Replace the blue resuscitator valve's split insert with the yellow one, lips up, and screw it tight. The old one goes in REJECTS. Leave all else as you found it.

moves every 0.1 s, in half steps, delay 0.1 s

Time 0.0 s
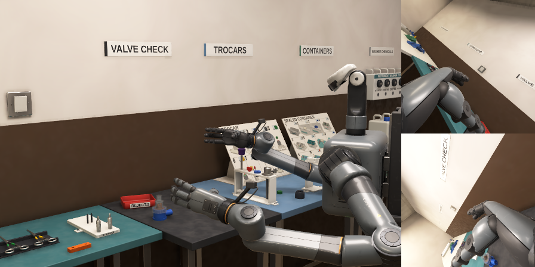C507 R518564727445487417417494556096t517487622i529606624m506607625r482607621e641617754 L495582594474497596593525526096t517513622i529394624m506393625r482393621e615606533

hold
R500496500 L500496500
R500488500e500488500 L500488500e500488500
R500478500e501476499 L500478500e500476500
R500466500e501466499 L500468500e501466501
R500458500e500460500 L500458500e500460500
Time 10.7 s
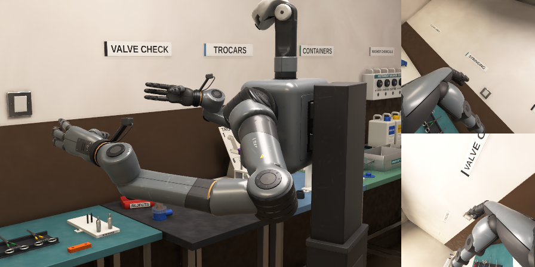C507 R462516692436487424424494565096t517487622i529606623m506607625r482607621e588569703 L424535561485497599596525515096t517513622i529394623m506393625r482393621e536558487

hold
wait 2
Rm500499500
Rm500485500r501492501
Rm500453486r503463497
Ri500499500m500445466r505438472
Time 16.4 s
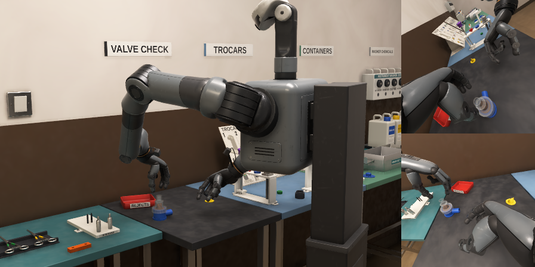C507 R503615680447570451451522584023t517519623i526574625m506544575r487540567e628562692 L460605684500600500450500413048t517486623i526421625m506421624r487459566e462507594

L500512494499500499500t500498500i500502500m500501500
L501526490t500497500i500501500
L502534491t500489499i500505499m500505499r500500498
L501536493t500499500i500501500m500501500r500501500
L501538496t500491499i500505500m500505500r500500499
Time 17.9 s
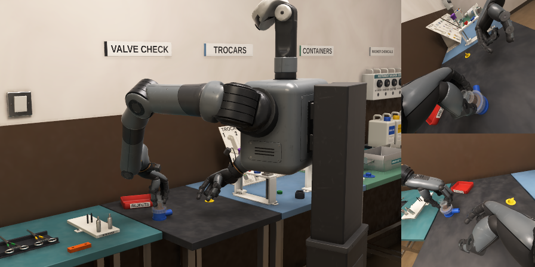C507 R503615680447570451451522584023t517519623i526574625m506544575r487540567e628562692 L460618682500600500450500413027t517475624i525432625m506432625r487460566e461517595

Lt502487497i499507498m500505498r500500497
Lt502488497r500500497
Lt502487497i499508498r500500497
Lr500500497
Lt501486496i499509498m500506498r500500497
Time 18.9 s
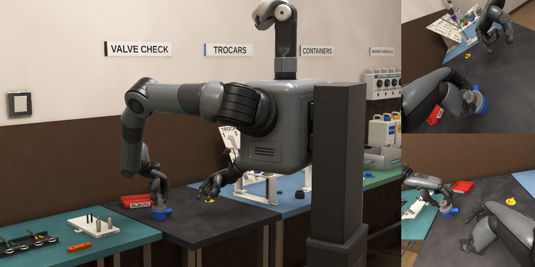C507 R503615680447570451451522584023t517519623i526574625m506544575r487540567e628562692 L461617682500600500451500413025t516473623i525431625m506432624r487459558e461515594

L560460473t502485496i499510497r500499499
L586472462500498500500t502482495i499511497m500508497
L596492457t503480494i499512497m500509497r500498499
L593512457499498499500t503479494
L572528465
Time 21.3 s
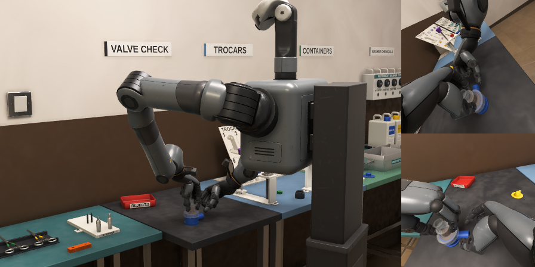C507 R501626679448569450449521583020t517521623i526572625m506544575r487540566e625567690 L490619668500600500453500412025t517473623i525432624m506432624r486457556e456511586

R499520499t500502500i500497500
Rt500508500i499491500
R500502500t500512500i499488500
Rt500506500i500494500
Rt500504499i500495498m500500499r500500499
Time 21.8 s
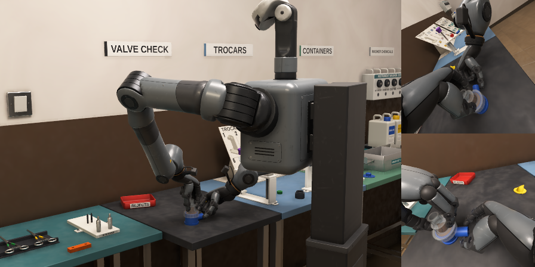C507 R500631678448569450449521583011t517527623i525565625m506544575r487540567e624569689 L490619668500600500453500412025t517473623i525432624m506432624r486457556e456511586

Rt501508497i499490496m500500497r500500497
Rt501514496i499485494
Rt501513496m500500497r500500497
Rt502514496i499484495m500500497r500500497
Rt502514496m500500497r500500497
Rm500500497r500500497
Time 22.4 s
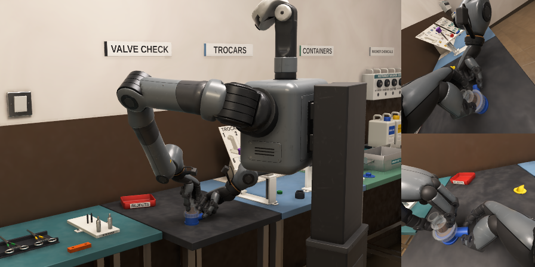C507 R500631678448569450449521583006t516531623i525562624m506544571r487540563e624569689 L490619668500600500453500412025t517473623i525431624m506432624r486457556e456511586

Rt502515496m500500497r500500497 Lt503475491i499515496m500511496r500500501
Lt505463483i498521493m500517493
Ri499485494m500500497r500501498 L500500500500496500500t505461482i498522493
L503500500500476500500t506461482i498524492m500519492
Rm500500497r500501498 L503502500500452500500
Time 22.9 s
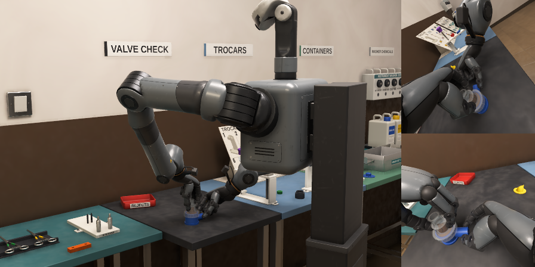C507 R500631678448569450449521583005t516531623i525562625m506544566r487541558e624569689 L491618668500600500456500410024t516472623i526431624m506432624r486457557e456511585

Rt503516495i498482493m500501498r500501499 L501502501500442500500
Rt503514495r500501499 L499502501500438500500e495516493
Rr500501499 L497502503500426500500t511460481i498522492
Rr500501499 L497502503500412503500e505530515
L496502502500406503500t515459481i498520493m500520491
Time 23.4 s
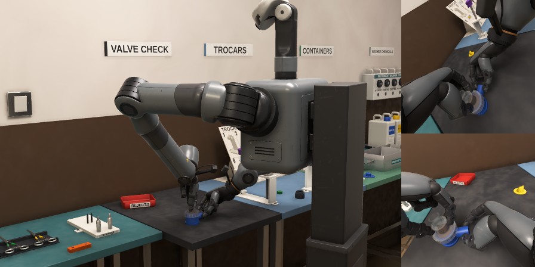C507 R500630679447569450449521583004t516534622i525564625m506545564r486542557e624569689 L492618668501600500514500401023t510472623i525434624m506432624r486457557e455516583

L497500500501412501500e516534539
L497500500500444500500
hold
L500502500t508459480i498523491m500517492
hold
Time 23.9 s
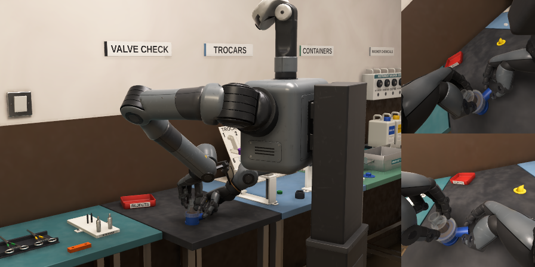C507 R500631678448569450449521583005t516532622i525563625m506545564r486543556e624569689 L491618668500600500561500421023t518473623i525432625m506434624r486457557e457521589

hold
Rt504514496
hold
hold
L500500500t505460481m500517493
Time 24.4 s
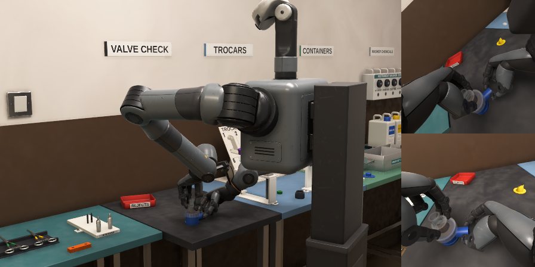C507 R500631678448569450449521583005t516532622i525563625m506545564r486543556e624569689 L491618668500600500561500421023t519473623i525432625m506434623r486457557e458521589

hold
hold
hold
L500500500
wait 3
Lt503470489i499517495m500512496
Lt501491498i500505499m500504499
Lt500501500i500499500m500499500
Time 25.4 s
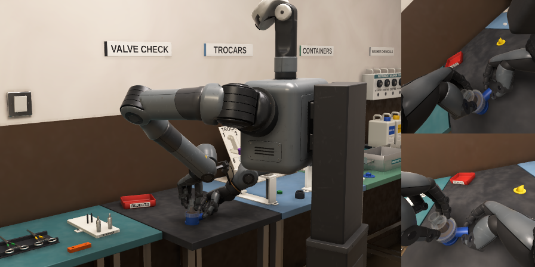C507 R500631678448569450449521583005t516532623i525562625m506545564r486543556e624569689 L491618668500600500561500421024t519473623i525432625m506434624r486457557e457521589

Lt500501500i500499500m500499500
Rt505516495 Lt500501500i500498500m500498500
Lt500501500i500498500m500498500
Lt500503500i500497500m500496500
Lt501503499
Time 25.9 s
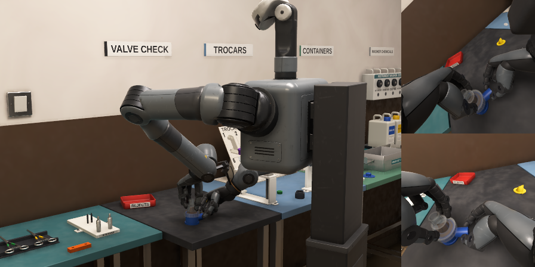C507 R501631678448569450449521583006t517531623i525562625m506545564r486543556e624569689 L491618668500600500561500421030t519476624i526429625m506431624r486457557e457521589

L500500500500510500500t500505500i500497500m500496500r500501501
L500500503500546500500t499503500i500499500m500498500r500501505
L497502503500584500500t498501500e487470469
L497502500500600500500r500501505
L500500497500604500500r500501505
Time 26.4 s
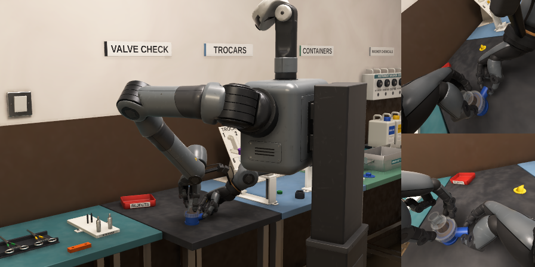C507 R500631678448569450449521583006t517531623i525562625m506545564r486543556e624569689 L491619669500600500522500402037t518480623i526426625m506427624r487458561e456518585

L500498497500604500500r500501504
L499498499500604500500r500501503
L500498500499604499500
L500498500499604499500e527500554
L499498499499604499500
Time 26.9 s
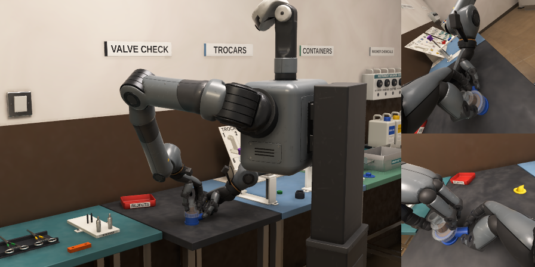C507 R500631678448569450449521583006t517531623i525562625m506545564r486543556e624570689 L491618669499600500431500428037t517480623i526426625m506427624r487460566e458510589

L498500496497602500500
L501498499499604499500e540540560
Re501500499 L501498501499604499500e541558556
L500500500497604500500e545572549
L500502500497604500500t500498500i500503499m500502500e556570551
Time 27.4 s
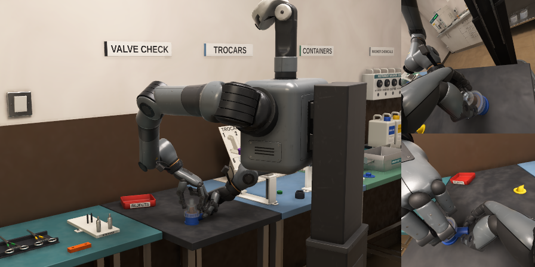C507 R500631678448569450449521583006t517531623i525562625m506545564r486543556e624569689 L491618669500600501402500518037t517480623i526426625m506427624r487460566e468519604

L499500501499602501500t500496500i500504499e562556551
L500498503499592501500t500489499i499507499m500505499r500500498
L501500501497554500500t500497500i500504500m500504500r500500501
Lt500502500i500503500m500504500r500500501
Rt503513496i499485494 Lt500496499i500501500m500501500r500500501
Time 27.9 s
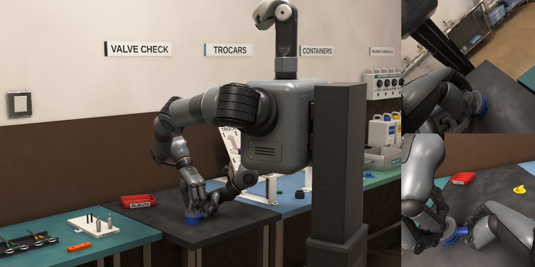C507 R501631678448569450449521583006t517531623i525562625m506545564r486543556e624569689 L491618669500600500438500579028t518475623i525432624m506430624r487460566e481531615

Rt503507498i499491497m500500499 L499500499t500483496i500505499m500505498r500500498
Rt502505499i499493498 Lt502473492i499510497m500509496r500500497
Rt503506499 Lt502474492i499512497m500512496r500500497
Rt503507498 Lt502475491i499514496m500514495r500500497
Rt503508498 Lr500500497
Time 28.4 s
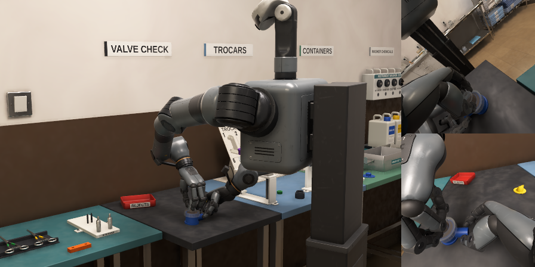C507 R501631678448569450449521583007t517529623i525561624m506545563r486543556e624569689 L491618669500600499438500579024t518472623i525433624m506430624r487460564e482532615

Lr500500497
Li499513496r500500497
L501500499500492500500t501476492
L503502497501454501500t501477492i499512496r500499497
L503502497501416501500
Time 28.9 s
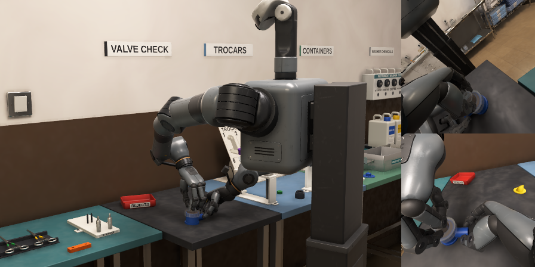C507 R501631678448569450449521583007t517530623i525562625m506545563r486543556e624569689 L491618669500600500433500574024t517472623i525433624m506431624r487459559e481531615

Ri499492497m500500501 L500502497501398499500t503478493i499511497m500513496
Rt503510498i499490497 L501502499501396499500r500499499
Rt503512497i499488496 L503504500500396500500i499510498m500512496
Rt503514496i499487495 L501504501501398501500r500499499
Rt504515495i499484494 L501504501503396500500
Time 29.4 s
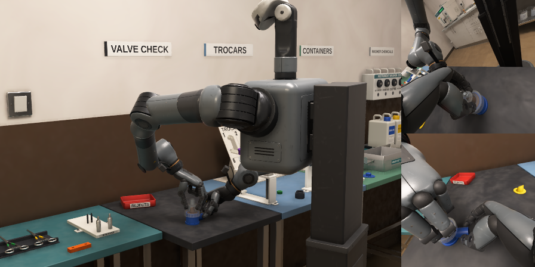C507 R501631678448569450449521583006t517531623i525562625m506545564r486543556e624569689 L491618668499600499401499488024t517473623i525434624m506431624r487458557e463527598

Rt504516495i499482493 L501504501503396500500t502479493m500511496
L499504501501396499500t502480494i499509498
L500506503501396499500m500510497
Rt504516495 L502504504501396501500
L503504506501398501500i499508497
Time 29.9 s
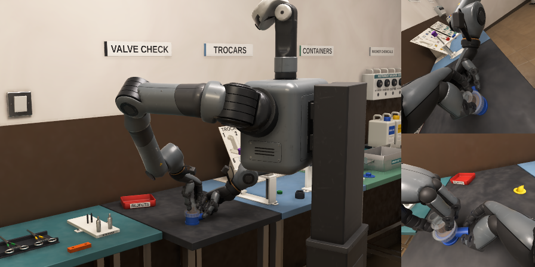C507 R500631678448569450449521583005t517531623i525562625m506545564r486543556e624569689 L492618668500600499455500411024t517473623i525434624m506431624r486457556e456516584

L502504504500398500500
L497504503501396501500t503481495i499507498e554456568
L496504502501396501500e532500545
L497504497500406503500t503485496i500505499m500507498
L498506493497444503500t501495499i500502499m500502499
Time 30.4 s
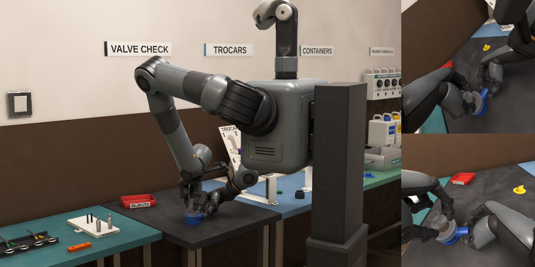C507 R501631678448569450449521583005t517531623i525562625m506545564r486543556e624569689 L492618669501600500548500412024t516473623i525434624m506431624r486457556e467501599

L500504497499482501500t500501500i500499500m500499500
Li500499500m500499500
L499504499t500502500i500499500m500498500
Li500499500
L500502500499510501500t500503500i500497500m500497500
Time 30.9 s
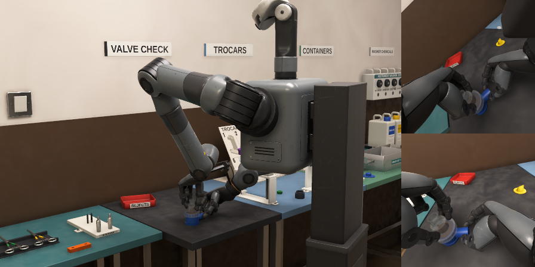C507 R500631678448569450449521583006t517531623i525562624m506545564r486543556e624569689 L492618668500600500561500421029t516475623i525432624m506429624r486457556e469502602

L499500501500548500500
L497498503500586500500i500498500m500499500
L496498499500600500500t500502500m500501500r500501503e458514443
L498500496500602500500i500499500r500501505
Rt503511497i499489496 L498500496499604499500i500499500r500501505
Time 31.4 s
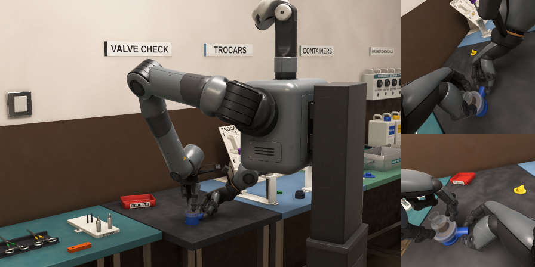C507 R500631678448569450449521583006t517531623i525562624m506545564r486543556e624569689 L492618669499600500503500400034t516478623i526429624m506427624r487458558e463504594

Rt503508498i499492497m500500499 L497500497499604499500i500499500r500501505
L494500497500604500500i500499500r500501505
Ri499491497 L496500499500604500500r500501504
L497498500499604499500
L499498501499604499500m500499500r500500501
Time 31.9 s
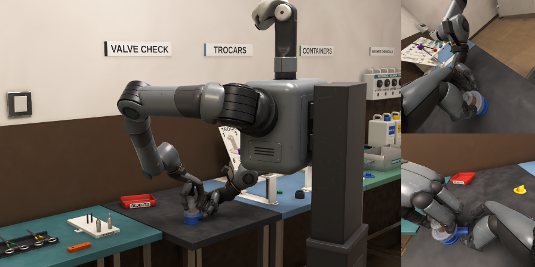C507 R500631678448569450449521583007t517530623i525562624m506545563r486543556e624569689 L492618668499600500418499442035t516479623i526428624m506427624r487460565e456518586

L500498503499604499500r500500501
L500498503499604499500
L500496503499604499500
Rt502507498i499493498 L501498501499604501500t501499500i500501500m500502500
L500498503499604501500t501494500i500502500r500500499
